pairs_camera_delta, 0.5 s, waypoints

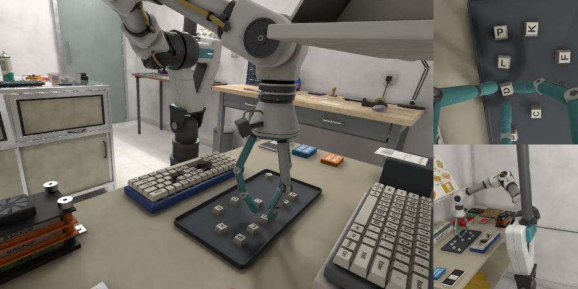R 94 122 487, -2 96 29, -24 -29 93, 25, tips 0 -19 200, 16 9 199, -16 10 200. Base. Camera 300, 7 -94 -33

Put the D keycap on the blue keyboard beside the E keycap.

position x=-1 y=+13 z=+3 rotation rx=-0.3 ry=+0.1 rz=-0.5 thumb thumb_x=+0 thumb_y=+1 thumb_z=+0 index index_x=+0 index_y=+0 index_z=+0 middle middle_x=+0 middle_y=+0 middle_z=+0 | base forward=+0 left=+0 turn_left=+0.0
